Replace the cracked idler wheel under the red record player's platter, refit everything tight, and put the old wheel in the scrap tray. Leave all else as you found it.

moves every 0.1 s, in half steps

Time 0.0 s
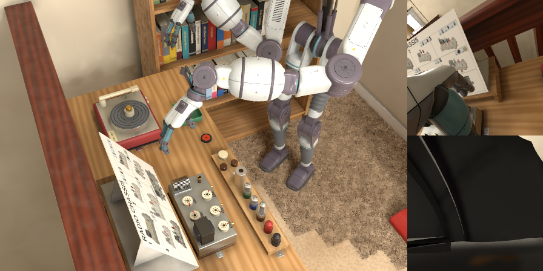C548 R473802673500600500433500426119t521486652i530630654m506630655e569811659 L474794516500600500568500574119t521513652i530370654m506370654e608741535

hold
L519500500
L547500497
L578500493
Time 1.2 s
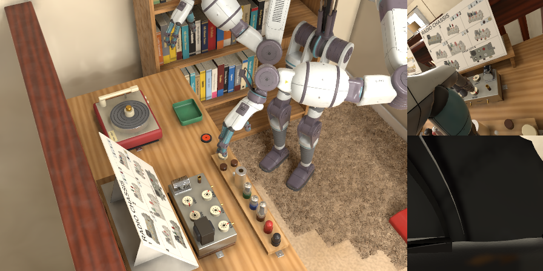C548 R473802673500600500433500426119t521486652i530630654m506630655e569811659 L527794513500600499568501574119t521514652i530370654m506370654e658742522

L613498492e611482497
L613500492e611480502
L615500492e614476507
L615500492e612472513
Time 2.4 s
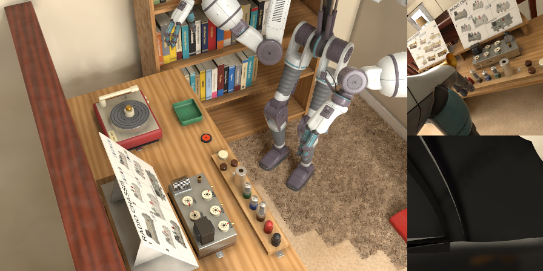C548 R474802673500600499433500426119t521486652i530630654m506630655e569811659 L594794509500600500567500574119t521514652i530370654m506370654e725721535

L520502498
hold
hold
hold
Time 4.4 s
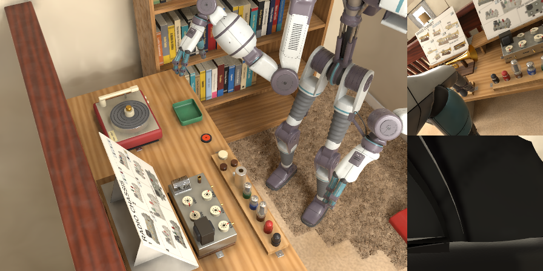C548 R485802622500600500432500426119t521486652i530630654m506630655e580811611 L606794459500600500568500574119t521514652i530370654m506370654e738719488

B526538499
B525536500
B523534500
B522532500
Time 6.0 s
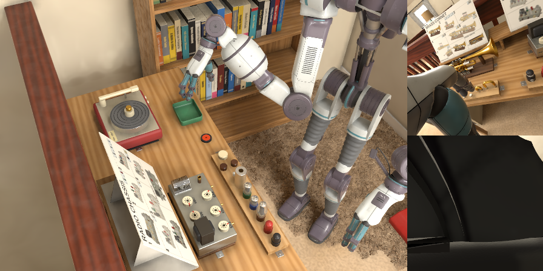C548 R493802589500600500432500426119t521486652i530630654m506630655e589811574 L614794425500600500568500574119t521514652i530370654m506370654e746719451

hold
hold
hold
hold
R498500499
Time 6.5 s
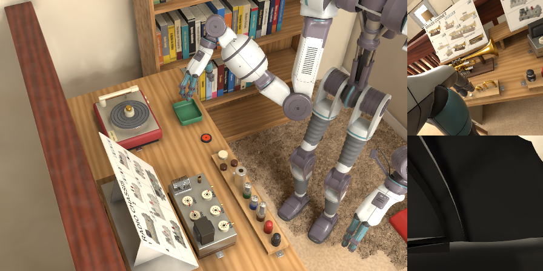C548 R493802589500600500432500426119t521486652i530630654m506630655e589811574 L614794425500600500568500574119t521514652i530370654m506370654e746719451

R493500496499504497500
R487500489498508493500e487498502
R480502485499512489500e482500504
R474502483500516487500e475498504
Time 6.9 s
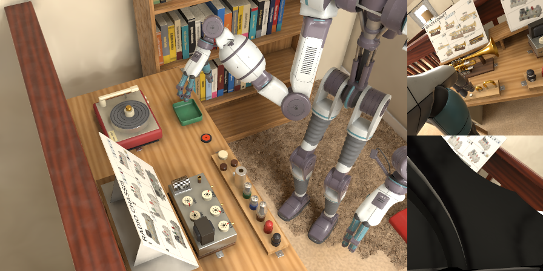C548 R491802587505600499429503430119t521486652i530630654m506630655e586811575 L614794424500600500568500574119t521514652i530370654m506370654e746719451

R467500478499520485500e470496502
R463500473497524482500e465494505
R458500469497526482500e460494506
R452500467500530481500e456494504
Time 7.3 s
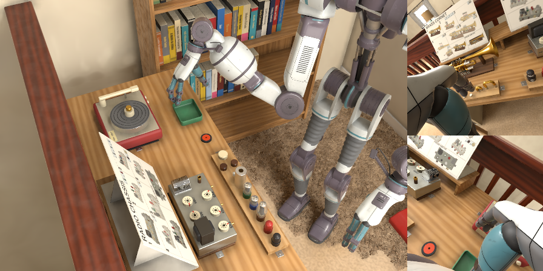C548 R483802581518598496419512443119t521486652i530630654m506630655e579810575 L614794425500600500568500574119t521514652i530370654m506370654e746719451

R446496465503536480500e452490505
R442492464504540480500e449488506
R440494465506542483500e449486508
R438496464508546484500e449486508
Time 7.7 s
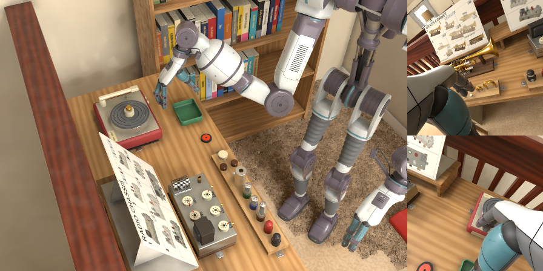C548 R472802573531595492409527467119t521486652i530630654m506630655e567807577 L614794425500600500568500574119t521514652i530370654m506370654e746719451

R436492466511550487500e444484509
R432492469512552489500e444482511
R433492473515554494500e446482511
R431488479515554499500e446478511
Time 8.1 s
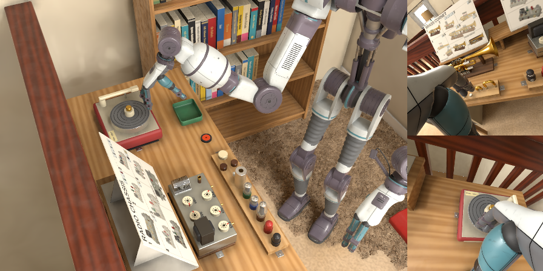C548 R458800567536592488407537505119t521486652i530630654m506630655e555803578 L614794424500600500568500574119t521514652i530370654m506370654e746719451

R434488484516554501500e447478514
R434488490518556504500e447476514
R434488495518554508500e451476515
R437486500517552512500e453476514
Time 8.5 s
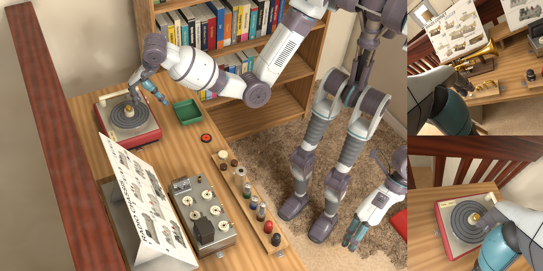C548 R444798564530594487417533546119t521486652i530630654m506630655e543797581 L614794425500600500568500574119t521514652i530370654m506370654e746719451

R441484506518548515500e458478513
R446484509518544516500e461480514
R450482511517540518500e464480513
R456482513515536518500e468480513
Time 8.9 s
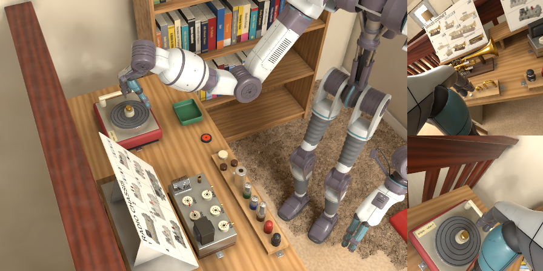C548 R432795566516598491435517574119t521486652i530630654m506630655e534792584 L614794424500600500568500574119t521514652i530370654m506370654e746719451

R461486514513532517500e473482510
R468486515511528516500e478486509
R475488513510522514500e482488509
R480490510507516511500e485492508
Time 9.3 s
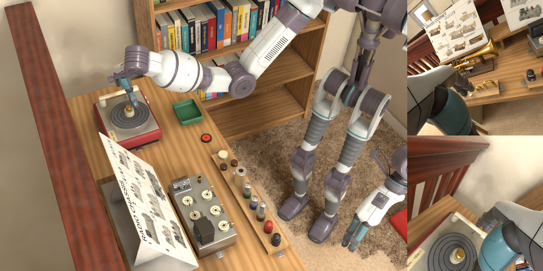C548 R424792569504600498451504587119t521486652i530630654m506630655e529789586 L614794425500600500568500574119t521514652i530370654m506370654e746719451

R485492506504510508500e491494503
R492498504503506505500e495498503
hold
R500498500
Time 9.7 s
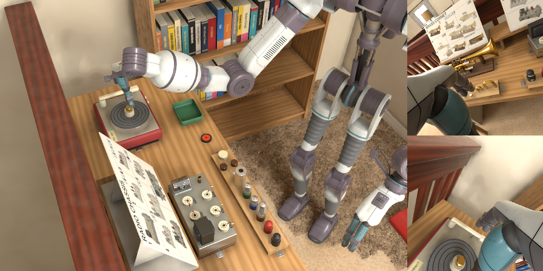C548 R422791570500600500455500590119t521486652i530630654m506630655e528788586 L614794424500600500568500574119t521514652i530370654m506370654e746719451

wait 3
Ri501500500
Ri502500500m501500500
Ri503500500m502500500
Rm503500500
hold
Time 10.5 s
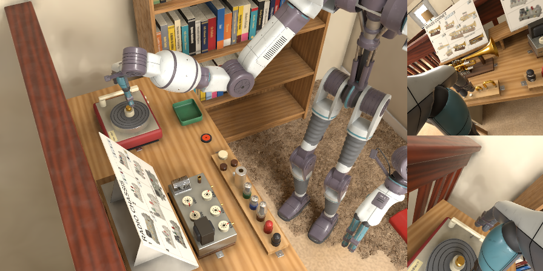C548 R422791570500600500455500589119t521486652i533629654m508630655e528788586 L614794425500600500568500574119t521514652i530370654m506370654e746719451

hold
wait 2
R502518501500504500500t500502501i501495501m500498500
R503538503500508500500t500505501i501491501m500494500
R504552506500512500500t500509501i500490500m500491500
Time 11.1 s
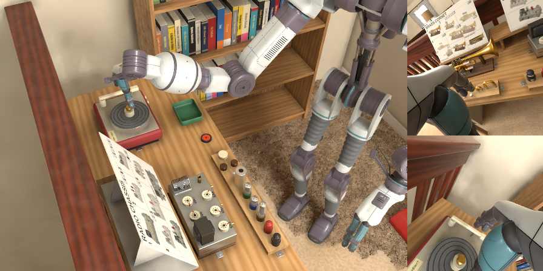C548 R422793570500600500457500590119t521487652i534626655m509629654e529789586 L614794425500600500568500574119t521514652i530370654m506370654e746719451

R503550505500514500500t500511501i500490500m500490500
R503552503500514500500t500511501i500491500m500490500
R504550501500514500500i500490500m500489500
R501546503500514500500i500490500m500489500
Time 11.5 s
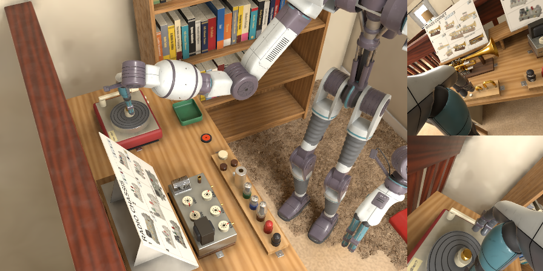C548 R423806571500600500467500594090t522502655i534610655m509614654e532791585 L614794425500600500568500574119t521514652i530370654m506370654e746719451

R499536502500512500500t500501498i500489500m500489500
R500532500t500505499i500489500m500490500
R501526498500504500500t500508500i500489500m500490500
R502516501t500510500i500490500m500489500
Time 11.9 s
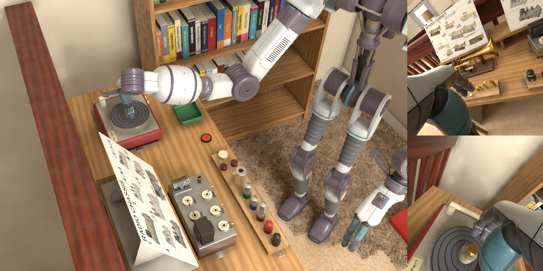C548 R423813571500600500473500596071t522507653i534596655m509600655e533791584 L614794425500600500568500574119t521514652i530370654m506370654e746719451

Rt500511500i500490500m500489500
Rt500510500i500495500m500489500
R500500500t500510500i500495500m500495500
Rt500511500i500495500m500495500
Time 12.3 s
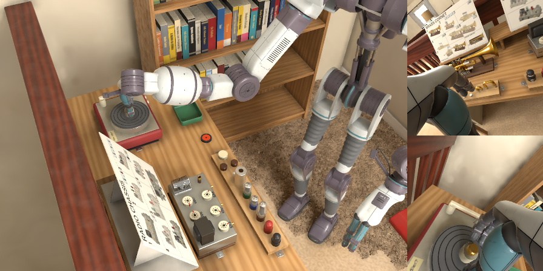C548 R423813571500600500474500596047t522520654i534587655m509587655e533791584 L614794425500600500568500574119t521514652i530370654m506370654e746719451

Rt500511500i500496500m500496500
Rt500502500m500498500
R500502500t501512498i499493499m500492498
Rt500502500i501500500m500499500
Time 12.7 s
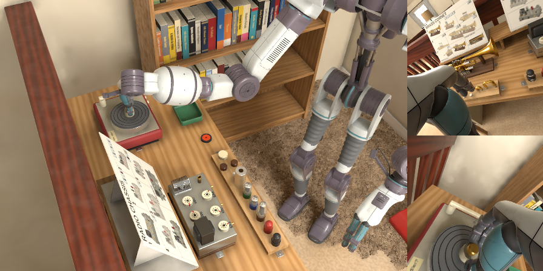C548 R423813571500600500473500596032t522530653i533581654m509582654e533791584 L614794425500600500568500574119t521514652i530370654m506370654e746719451

Rt500502500i500501500m500499500
Rt499499501i500503501m500503501
Rt499501500i500501500
Rt499503500i500496500m500497500
R497500501t500506500i500494500m500495500
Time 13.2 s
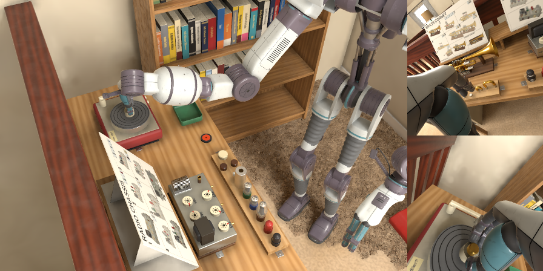C548 R423813571500600500473500596029t521533653i534582655m509582654e533792584 L614794425500600500568500574119t521514652i530370654m506370654e746719451

Rm500495500
Rt500505500i500494500m500495500
Rt500505500i500498500m500495500
Rt500502500m500495500
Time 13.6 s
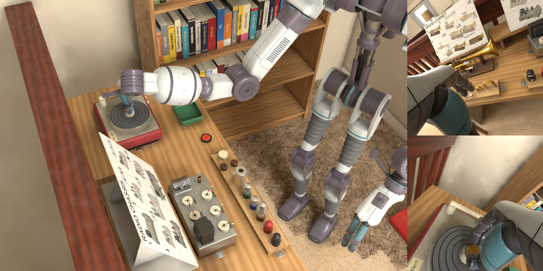C548 R423813572500600500474500596018t521538654i534577655m509576655e533791584 L614794425500600500568500574119t521514652i530370654m506370654e746719451

Rt500506498i499495498m500498499
Rt501517494i498489496m500493496
Rt502524491i498486495m499490494
hold
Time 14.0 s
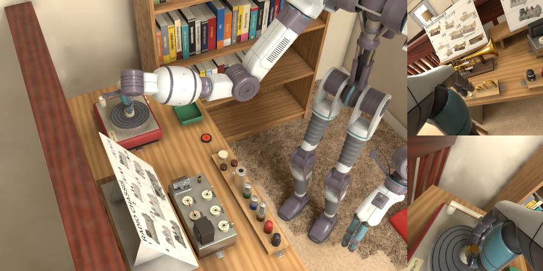C548 R423814572500600500473500596013t522541653i534576655m508574653e533791584 L614794425500600500568500574119t521514652i530370654m506370654e746719451

Ri498486496m500491496
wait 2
R500500500
Rt502525491i497485494m499490495
R500500500500498500500t503529489i496483494m499488495
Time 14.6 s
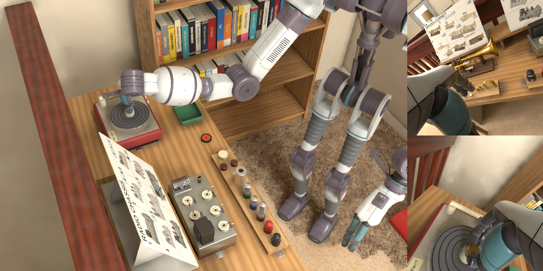C548 R423814572500600500474500596013t522541653i535575655m509574653e533791584 L614794425500600500568500574119t521514652i530370654m506370654e746719451

R500500500500494500500
R500500500500486500500
R500500500500480500500t502523492i498485495m499491496
R500500500500476500500t501522492i498486495m500492496
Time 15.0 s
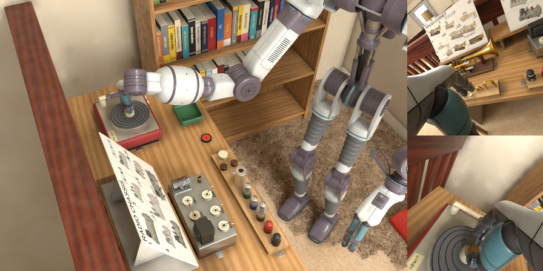C548 R423813572500600500464500593013t523541653i534575655m508573654e534793586 L614794425500600500568500574119t521514652i530370654m506370654e746719451

R500500500498472499500t501525491i497485494m500491496
R500500500498468499500t501528489i497483493m500490495
R500500500500466500500t501529489i497482493m499489495
R500500500500456500500e513524549
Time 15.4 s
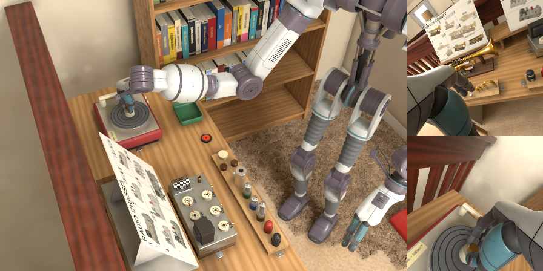C548 R423813572500600500443500582012t524542653i535576655m508572653e537797591 L614794425500600500568500574119t521514652i530370654m506370654e746719451

R500500500500444500500
R500502500498430499500
R499502502498418499500
R499502502498412499500t499528489
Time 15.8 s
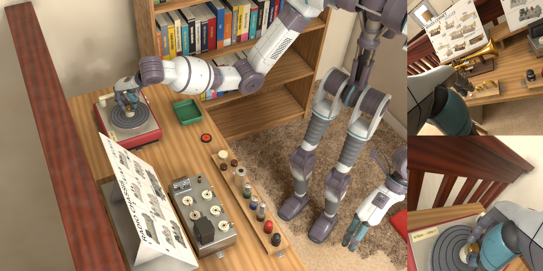C548 R423813572500600501409500542012t523542653i535576655m508573653e541803606 L614794425500600500568500574119t521514652i530370654m506370654e746719451

R499502502499410497500e504512602
R497504501499410497500
R497504501498410499500
R499504502498430499500
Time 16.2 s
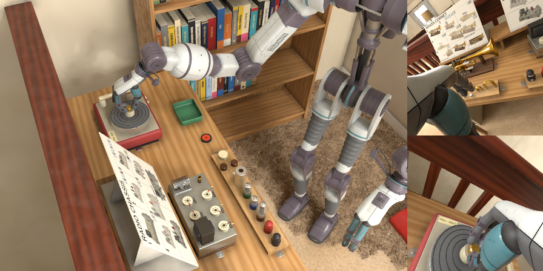C548 R423813572499600501402500479012t521542653i535575655m508573654e540804627 L614794425500600500568500574119t521514652i530370654m506370654e746719451

R498504499496464499500
R498504499
hold
hold
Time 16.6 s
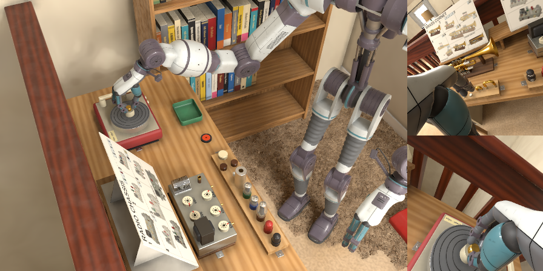C548 R423813572499600500404499470012t521542653i535575655m508573654e539803631 L614794424500600500568500574119t521514652i530370654m506370654e746719451

R499504497501478498500t502524491i496484494m501491496
R499504497501452498500t501521493i496486495m501492497
R498506499501428498500t502519494i497487496m501493497
R500506500501414496500t502518494i498488496m500494497
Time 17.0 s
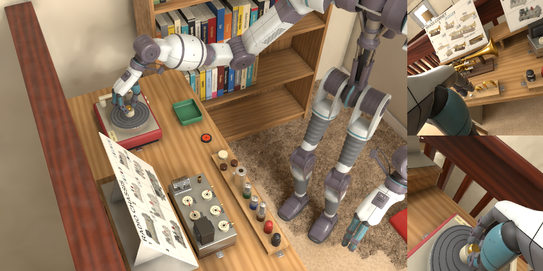C548 R423813572499600501423500436013t520541653i534575655m509574654e535799639 L614793425500600500568500574119t521514652i530370654m506370654e746719451

R501506498501406496500t502517495m500494498e446450543
R501506498499404496500t502516495i497489496m500494498
R501506498499404496500t502515495
R501506498499404496500i498490497m500495498e431436485
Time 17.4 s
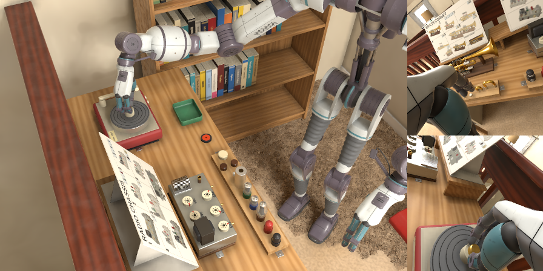C548 R423813572499600500481500402014t520540653i534575655m509574654e522787646 L614794425500600500568500574119t521514652i530370654m506370654e746719451

R500506500499404496500t503516496
R500506500501404496500
R503506499501404496500t503516496i498491497m500496499
R503506499501404496500
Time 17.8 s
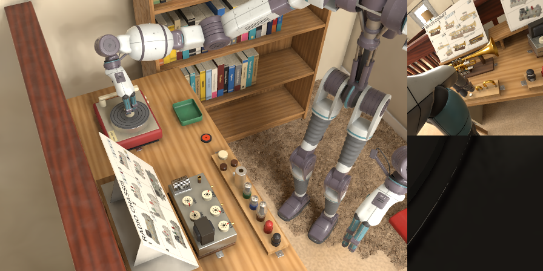C548 R422813572499600499549499413014t520539653i534574655m509573653e507773638 L614794425500600500568500574119t521514652i530370654m506370654e746719451

R502506501503404497500
R502504501505410497500m500497499
R502504501503442497500
R502504501503478497500
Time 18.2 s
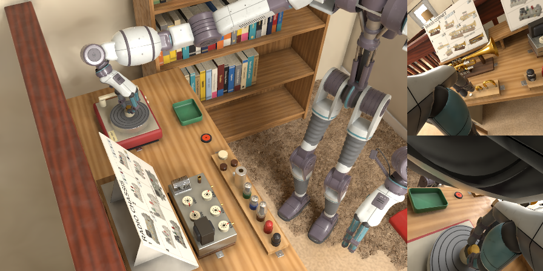C548 R422813572500600498585499448014t520539653i534574655m509573654e497759625 L614794424500600500568499574119t521514652i530370654m506370654e746719451

hold
hold
Rt501508498i499496499m500498500
R502506501503502499500t501500500i500499500m500499500
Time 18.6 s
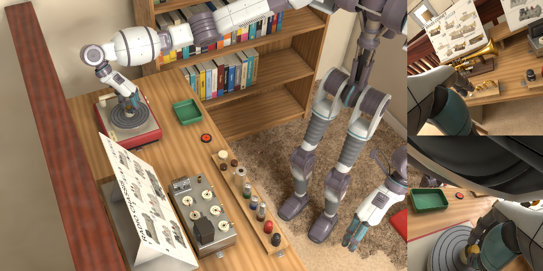C548 R422813572500600499586499448015t520539653i534574655m508574654e497758624 L614794425500600500568500574119t521514652i530370654m506370654e746719451

R502506501502506501500t500499500i500501500m500501500
R503506503502512501500
R501504503503530499500t500500499i500502500m500502500
R499504502501550498500t501500500i500502500m500502500e521532545
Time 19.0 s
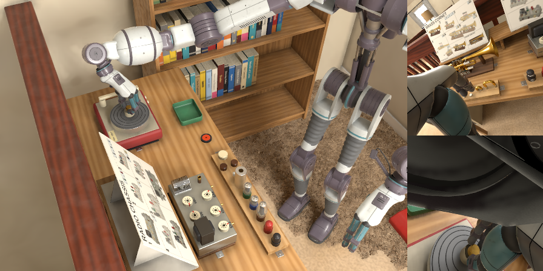C548 R423813571500600500577500436018t520536653i534576655m508574653e498761626 L614794424500600500568500574119t521514652i530370654m506370654e746719451

R501506503500574500500t501496500i500506500m500506501
R501506503500596500500t501492500i500509500m500511501
R502506501500606500500t501494500m501513502
R500504500497608501500t501498500m501512502e579582566
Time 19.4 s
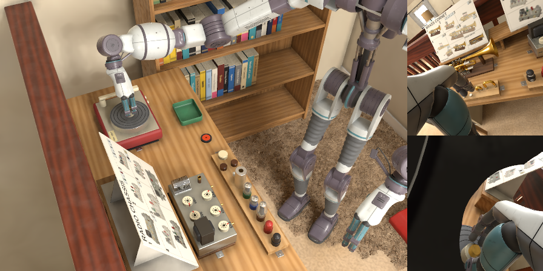C548 R423813572501600501521501402035t521530653i534584655m509587654e508773641 L614793425500600500568500574119t521514652i530370654m506370654e746719451

R500502500497608501500m500504501
R500500500497608501500t500501500m500498500
R502502501499608502500m500496500e576570519
R502502501499608504500
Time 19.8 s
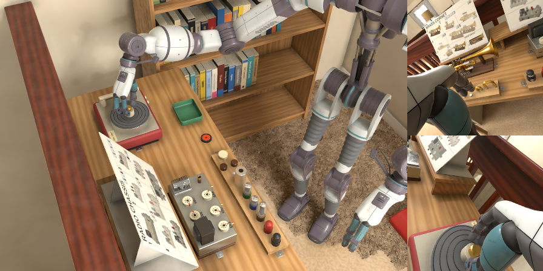C548 R423814572502600500447501415034t521531653i534585655m509586655e523788649 L614794425500600500568500574119t521514652i530370654m506370654e746719451

R500500500499608504500e565564469
R498498499499608504500
R501500498501608503500
R501502498501608503500
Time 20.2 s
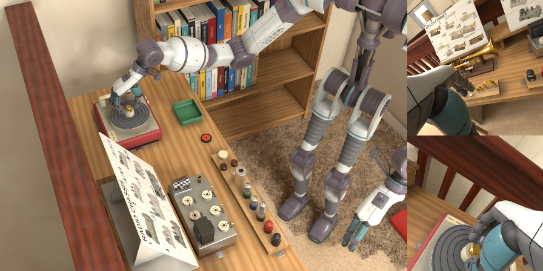C548 R423814572502600499403501476034t521531653i534585655m509585655e535799640 L614794425500600500568500574119t521514652i530370654m506370654e746719451

R501498498503610503500
R500498500504610501500
R498498499504610501500
R498498499504608501500
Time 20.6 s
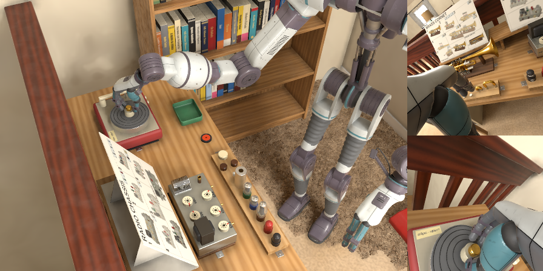C548 R423814572501600497409502542034t521531653i534585655m509585655e538802616 L614793424500600500568500574119t521514652i530370654m506370654e746719451

R500498500506608502500
R500498500506602500500
R501498498504566499500e481466418
R501498498504528499500
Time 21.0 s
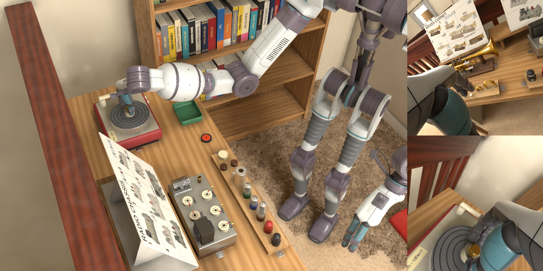C548 R422814571501600498455502589034t521531653i534585655m509585655e533796594 L614794424500600500568500574119t521514652i530370654m506370654e746719451

hold
hold
R501498503
hold
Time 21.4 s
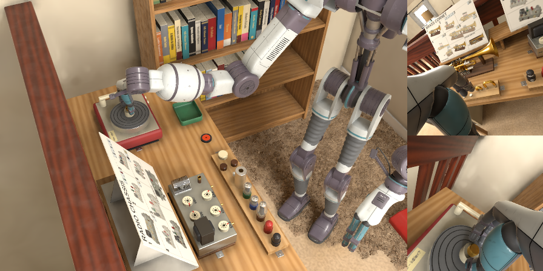C548 R423813572501600500456501590034t521531653i534585655m509585655e533795593 L614793425500600500568500574119t521514652i530370654m506370654e746719451

Rt500503500i500496500m500496500
Rt500505500i500494500m500494500
Rt500505500i500494500m500494500
Rt500504500i500494500m500494500
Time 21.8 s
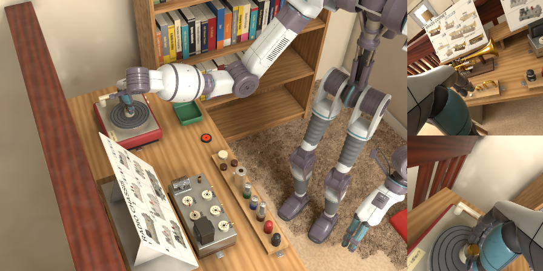C548 R423813572501600500456500590025t521535653i534579655m509580655e533795593 L614794424500600500568500574119t521514652i530370654m506370654e746719451

Rt500504500i500494500m500500499
Rt500504500i500494500
Rt500500499i499498499m500498499
Rt500505498i499496498m500494499
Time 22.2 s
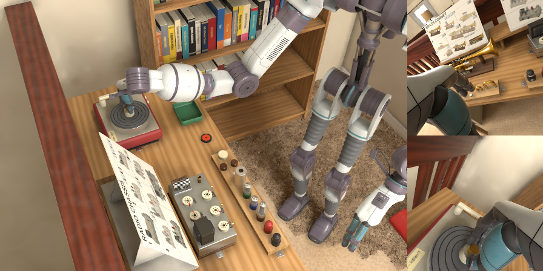C548 R423813572501600500456500590019t521537653i534575655m509578654e533795593 L614794424500600500568500574119t521514652i530370654m506370654e746719451

Rt501511497i498494497m499492498
Rt501507499i499495499m500496499
R500500500500488500500m500499500
R500500500500466500500t501507498i499494498m500498499
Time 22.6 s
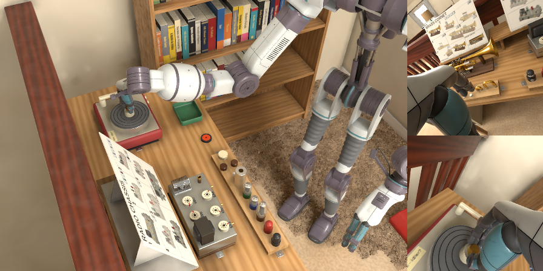C548 R423813572501600500451500587016t521539653i534575655m509575654e534796593 L614794424500600500568500574119t521514652i530370654m506370654e746719451

R500500500500440500500t501508498i499493498
R500500500500414500500m500497499
R500500500498398499500t501510498e523534613
R500500500498392499500t502511497i499492498m500496499
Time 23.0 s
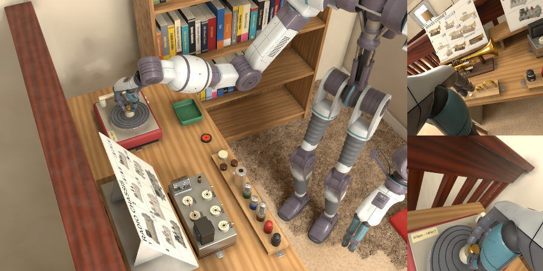C548 R423813572501600501409500541015t521540653i534575655m509575654e538802610 L614794425500600500568500574119t521514652i530370654m506370654e746719451

R498500499498392499500t502513496i499491497m500495498
R498502499496392499500
R498500499496392499500i498492497
R498500499494392498500
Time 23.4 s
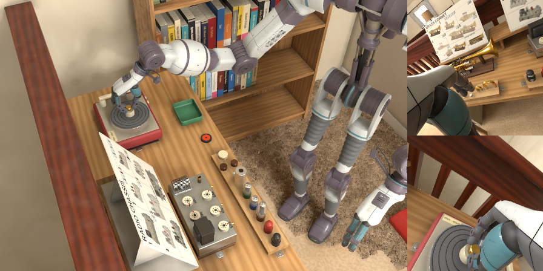C548 R423813572500600502407501465015t521539653i534574655m509574653e536801634 L614794425500600500568500574119t521514652i530370654m506370654e746719451

R498500499495392496500
R498500499497394497500
R499500497497394497500e439440537
R499500497497392497500
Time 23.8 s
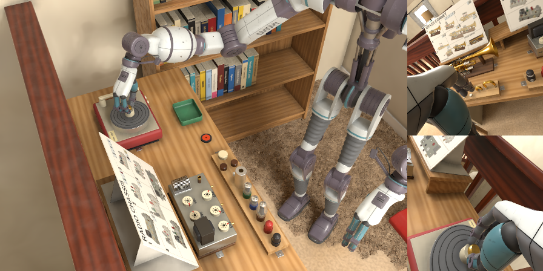C548 R423813572499600501458501409015t521539653i534574655m509574653e525790648 L614793425500600500568500574119t521514652i530370654m506370654e746719451

R501500498497392495500e425430483
R500500500499392496500
R500498500499392496500
R500498500499392496500
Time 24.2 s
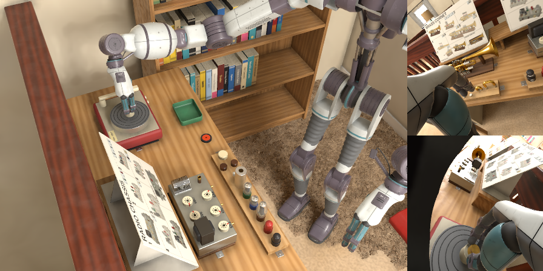C548 R422813572499600500535500406015t521539653i534575655m509573653e510775643 L614794425500600500568500574119t521514652i530370654m506370654e746719451

R500498500501392496500
R500498500503392497500
R500496500503416497500
R500494500503458497500
